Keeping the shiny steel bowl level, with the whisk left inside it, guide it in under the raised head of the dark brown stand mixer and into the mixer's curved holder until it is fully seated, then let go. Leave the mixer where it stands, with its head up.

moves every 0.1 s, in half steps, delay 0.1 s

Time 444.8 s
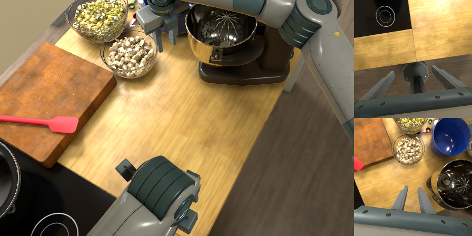C561 R481684412495599516586496551035e565638385 L489675282500600500551500586128e441619212

hold
R502496496
done
